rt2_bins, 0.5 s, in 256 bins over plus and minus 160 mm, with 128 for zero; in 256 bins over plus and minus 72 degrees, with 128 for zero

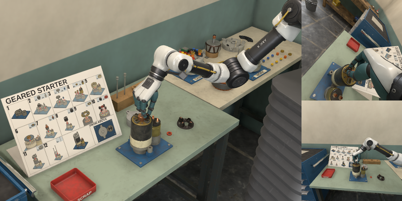R 534 -327 198, 0 0 -100, 96 27 0, 0, tips 15 35 125, 16 57 126, 6 44 68, -9 41 61, -21 40 55. Base. Camera 1197 760 1107, -44 -71 -56, -86 50 5

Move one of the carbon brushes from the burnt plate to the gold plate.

0 127 128 125 128 128 128 255 128 128 128 128 128 128 128 128 128 128 128 128 128 128 128 128 128 128
